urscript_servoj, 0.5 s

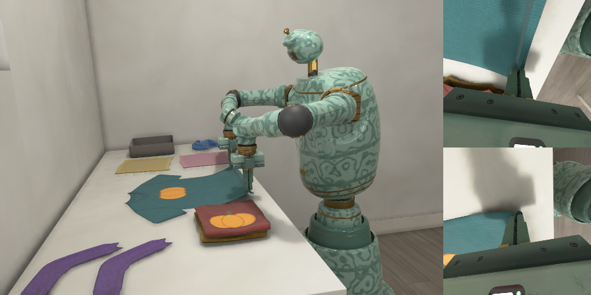R joints 101 41 -100 122 -127 98 -38, 423 -148 852, 1 -1 -100, -100 0 -1, 3. L joints 104 46 -104 124 -125 95 -39, 420 174 852, 1 0 -100, -100 0 -1, 3. Torso joints 238. Base. Camera 669 1435 1282, -12 -97 -22, -99 14 -6
servoj([1.7672, 0.7098, -1.7428, 2.1294, -2.2175, 1.7186, -0.6627]) # right
rq_move(247) # right
servoj([1.8198, 0.7983, -1.8084, 2.1683, -2.1823, 1.6531, -0.6875]) # left
rq_move(248) # left
set_torso([0.238])
set_base([0.000, 0.000, 0.0000])

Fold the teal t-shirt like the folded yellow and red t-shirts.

servoj([1.8856, 0.7167, -1.6965, 2.1060, -2.1678, 1.7799, -0.7332]) # right
rq_move(253) # right
servoj([1.9329, 0.7916, -1.7537, 2.1447, -2.1325, 1.7197, -0.7442]) # left
rq_move(252) # left
set_base([0.000, 0.000, -0.0001])
